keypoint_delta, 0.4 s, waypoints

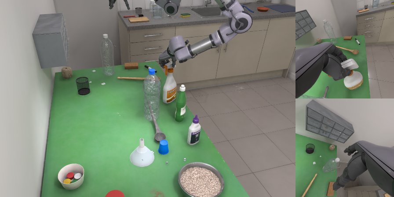R -182 381 1652, 0 100 0, -98 0 20, 96, tips 15 -12 123, 26 105 124, 5 106 125, -16 106 122, -40 102 103. L 133 636 1333, 24 94 24, 70 1 -71, 19, tips 16 -28 124, 22 -63 126, 5 -62 125, -12 -61 121, -31 -59 109. Base. Camera 891, 0 55 84, 100 0 0

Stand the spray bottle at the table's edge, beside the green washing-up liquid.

R500500500 L501504499503499496497500503t499502500i500497500m500497500r500496500l499497500 B500500500
